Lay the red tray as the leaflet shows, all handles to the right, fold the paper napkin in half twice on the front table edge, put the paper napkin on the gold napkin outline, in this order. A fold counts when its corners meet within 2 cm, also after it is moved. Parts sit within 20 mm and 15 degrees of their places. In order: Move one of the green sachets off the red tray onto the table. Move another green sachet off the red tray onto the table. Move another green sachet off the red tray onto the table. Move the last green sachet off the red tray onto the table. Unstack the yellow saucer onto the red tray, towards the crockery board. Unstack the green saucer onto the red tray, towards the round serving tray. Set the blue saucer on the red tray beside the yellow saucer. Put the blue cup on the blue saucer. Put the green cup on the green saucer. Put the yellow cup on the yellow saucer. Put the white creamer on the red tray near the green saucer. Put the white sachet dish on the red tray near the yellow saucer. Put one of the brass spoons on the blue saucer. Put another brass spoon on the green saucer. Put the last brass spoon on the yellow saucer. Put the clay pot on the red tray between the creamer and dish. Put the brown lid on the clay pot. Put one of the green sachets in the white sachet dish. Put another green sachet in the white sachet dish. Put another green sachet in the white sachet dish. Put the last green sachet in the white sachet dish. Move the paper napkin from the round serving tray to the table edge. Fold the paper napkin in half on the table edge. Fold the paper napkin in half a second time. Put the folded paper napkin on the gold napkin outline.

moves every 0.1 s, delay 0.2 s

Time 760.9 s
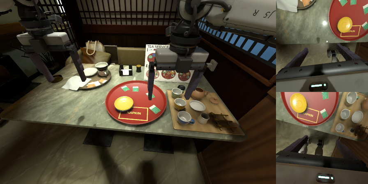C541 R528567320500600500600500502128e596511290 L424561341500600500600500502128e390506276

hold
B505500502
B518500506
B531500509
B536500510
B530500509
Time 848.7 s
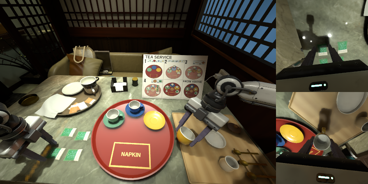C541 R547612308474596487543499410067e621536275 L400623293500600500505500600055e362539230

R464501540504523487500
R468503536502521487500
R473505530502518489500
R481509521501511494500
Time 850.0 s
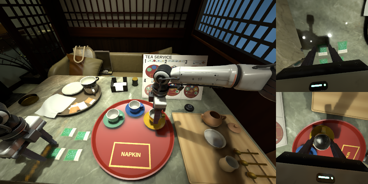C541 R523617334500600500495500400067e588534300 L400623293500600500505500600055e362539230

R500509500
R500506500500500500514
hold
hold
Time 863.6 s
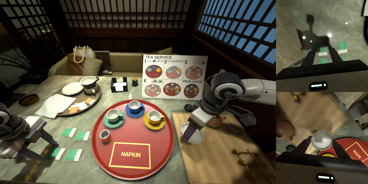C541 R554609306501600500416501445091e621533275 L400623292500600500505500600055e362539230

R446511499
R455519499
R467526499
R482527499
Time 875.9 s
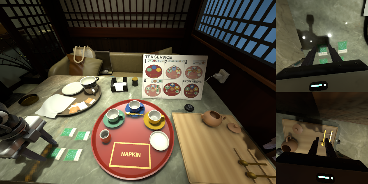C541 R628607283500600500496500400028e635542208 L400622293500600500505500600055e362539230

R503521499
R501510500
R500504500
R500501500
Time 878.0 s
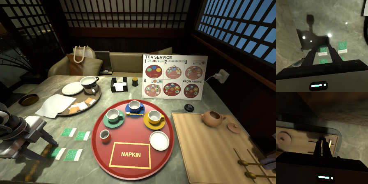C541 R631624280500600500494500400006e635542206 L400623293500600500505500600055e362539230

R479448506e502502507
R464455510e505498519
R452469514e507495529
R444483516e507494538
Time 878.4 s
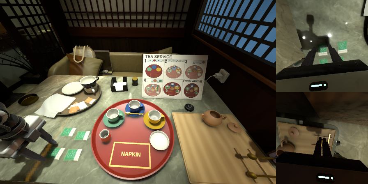C541 R624604283501600501494501400006e635542209 L400623293500600501505499600055e362539230

R440493517
R439499518
R438500518
R438501518
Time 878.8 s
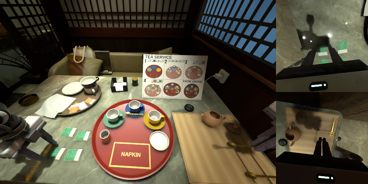C541 R600597290501600500494500400006e638538229 L400623293500600500505500600055e362539230

R439501518e486486562
R439501517
R438500518
R438500518
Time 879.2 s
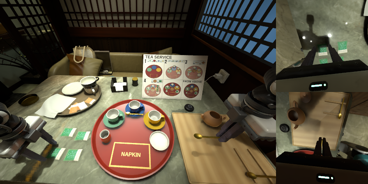C541 R573597297501600500494500400006e632533257 L400623293500600500505500600055e362539230

R439500518
R439500518e454491551
R438501519
R438501519
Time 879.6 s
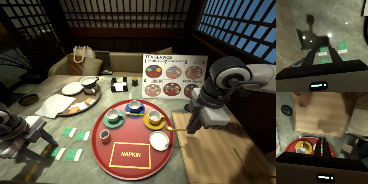C541 R546597305501600500494500400006e613529283 L400623293500600500505500600055e362539230

R438500518
R439500518
R439501519
R439502519501499501500e443498516
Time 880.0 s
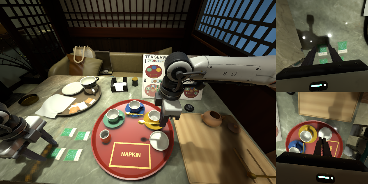C541 R519597313501600500494500400006e588528299 L400623293500600500505500600055e362539230

R439504519
R442513519
R448524517
R461535514
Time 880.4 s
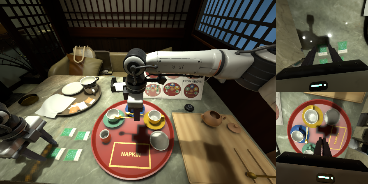C541 R492598320501600499495499400006e561529304 L400623293500600500505500600055e362539230

R475541510
R489538506
R497529504
R500516502500500501500
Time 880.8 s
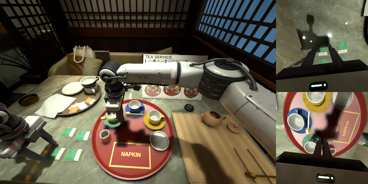C541 R477614324501600500495500400006e548538304 L400623293500600500505500600055e362539230

hold
hold
hold
R500506500
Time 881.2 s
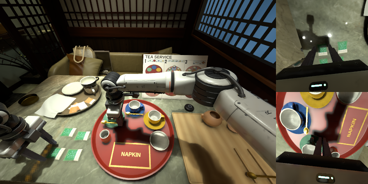C541 R477620325500600500495500400006e548540304 L400623293500600500505500600055e362539230

R500511500500500500511
R500508500
hold
hold
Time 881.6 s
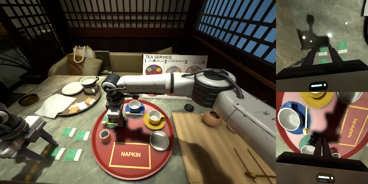C541 R477623325500600500495500400007e547542304 L400623293500600500505500600055e362539230

R502499500500500500511
R509491497
R518484494
R534486488
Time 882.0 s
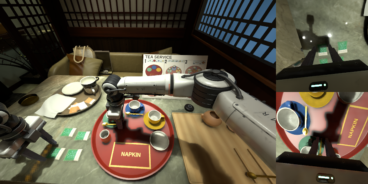C541 R478622325500600500495500400028e550541304 L400623293500600500505500600055e362539230

R549492482
R556497480
R558499480
R557500480
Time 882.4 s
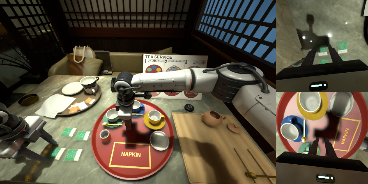C541 R494617319500600500495500400028e571537304 L400623293500600500505500600055e362539230

R557500479
R557501479e554494477
R557501480
R557500480
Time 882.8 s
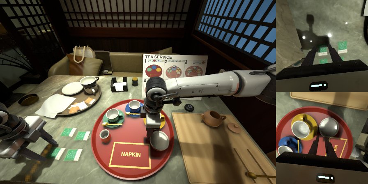C541 R519616310499600501495501400028e596535296 L400623293500600500505500600055e362539230

R558500480
R557500480
R557501480
R557501480e540501442
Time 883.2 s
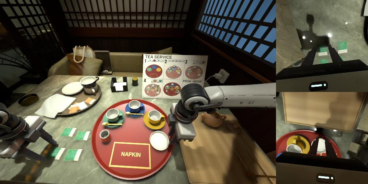C541 R544616301499600500495500400028e619535278 L400623293500600500505500600055e362539230

R557500480e534502437
R557500480e528505432
R557501480
R557500479
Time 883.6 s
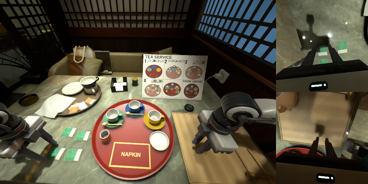C541 R570617292499600500495500400028e635537249 L400623293500600500505499600055e362539230

R557500480
R557500480
R557500480e493510442
R556501480e490509450
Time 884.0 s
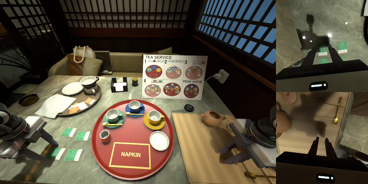C541 R595617283499600500495500400028e637541219 L400623293500600500505500600055e362539230

R554501481e489506459
R549502483e490503470
R541504486e492503478
R529505490
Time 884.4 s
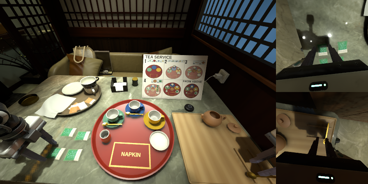C541 R619617275499600500495500400028e632544200 L400623293500600501505499600055e362539230

R518506494
R510504498
R504502499
hold
